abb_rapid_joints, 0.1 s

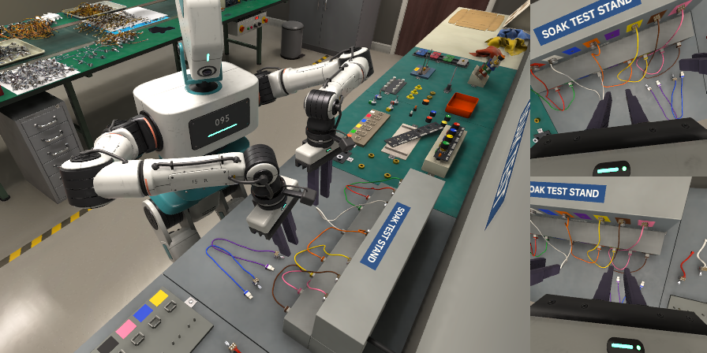R joints 115 32 -102 91 113 -76 44, 507 -83 175, 12 24 -96, 25 -95 -21, 24. L joints 117 26 -96 99 108 -91 73, 451 85 187, 13 1 -99, 3 -100 -1, 33. Torso joints 270. Base. Camera 849 -474 820, -56 51 -65, 66 75 2
T_ROB_R: MoveAbsJ [115.3,31.9,-101.8,91.4,112.9,-75.9,44.0], vmax, fine, tool0;
T_ROB_R: g_MoveTo 24.0;
T_ROB_L: MoveAbsJ [117.0,26.4,-96.3,98.8,107.7,-90.5,72.9], vmax, fine, tool0;
T_ROB_L: g_MoveTo 33.2;
Set_torso [270.3];
Set_base [0.0,0.0,0.0];

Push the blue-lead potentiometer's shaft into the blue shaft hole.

T_ROB_R: MoveAbsJ [115.3,31.7,-101.7,91.3,113.0,-75.9,44.0], vmax, fine, tool0;
T_ROB_L: MoveAbsJ [116.9,26.6,-96.2,98.9,107.7,-90.5,72.6], vmax, fine, tool0;
Set_base [0.0,0.0,-1.5];
